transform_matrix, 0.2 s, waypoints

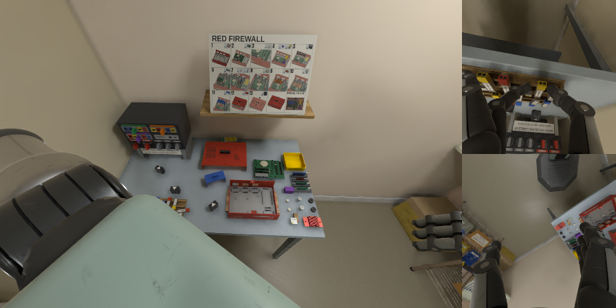R 384 -271 1329, 0 0 -100, 0 100 0, 126, tips 0 -75 145, 23 74 147, 0 74 147, -23 74 147. L 110 482 895, 40 29 -87, -62 79 -2, 25, tips 0 23 145, 23 -100 131, 0 -21 146, -23 -101 131. Base. Camera 116 44 1656, 54 36 -76, 56 -83 0
right matrix: -1.000 0.000 -0.005 0.384 0.000 1.000 0.000 -0.271 0.005 0.000 -1.000 1.329; gripper: 0.126; thumb: 0.000 -0.075 0.145; index: 0.023 0.074 0.147; middle: 0.000 0.074 0.147; ring: -0.023 0.074 0.147
left matrix: -0.675 -0.617 0.404 0.110 -0.544 0.786 0.293 0.482 -0.499 -0.022 -0.866 0.895; gripper: 0.025; thumb: 0.000 0.023 0.145; index: 0.023 -0.100 0.131; middle: 0.000 -0.021 0.146; ring: -0.023 -0.101 0.131
base: 0.000 0.000 0.000

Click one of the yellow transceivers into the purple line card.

right matrix: -1.000 0.000 -0.004 0.384 0.000 1.000 0.000 -0.271 0.004 0.000 -1.000 1.329
left matrix: -0.675 -0.617 0.405 0.108 -0.544 0.786 0.293 0.482 -0.499 -0.022 -0.866 0.889; index: 0.023 -0.103 0.128; ring: -0.023 -0.103 0.129
